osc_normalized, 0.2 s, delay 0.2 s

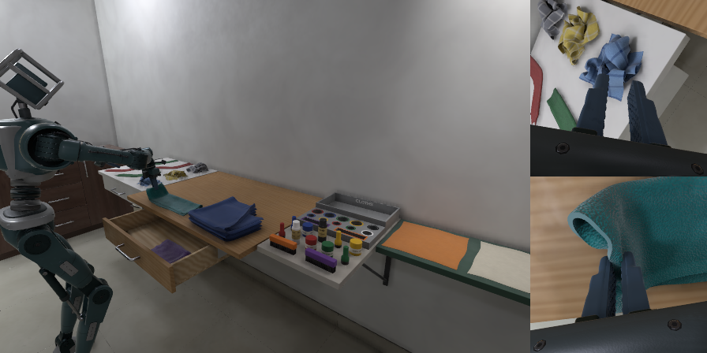R 529 -23 886, 13 -2 -99, 9 -100 3, 8. L 456 270 992, 79 -19 -58, -61 -29 -74, 20. Base. Camera -189 -1526 1403, 71 64 -29, 66 -75 -1

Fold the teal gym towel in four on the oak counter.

[0.009, -0.132, 0.104, 0.043, 0.001, 0.001, 0.94, 0.000, 0.000, 0.000, 0.000, 0.000, 0.000, 0.64, 0.000, 0.000, 0.000]
